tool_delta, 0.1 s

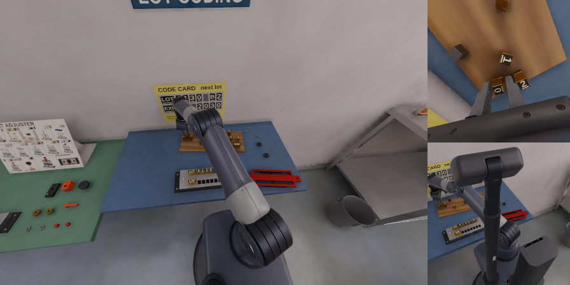R -177 674 636, 0 100 -1, -27 -1 -96, 27. Base. Head -6 50. Camera 713, 0 77 64, 100 0 0

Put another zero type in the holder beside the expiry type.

R500500500500500500473 B500500500
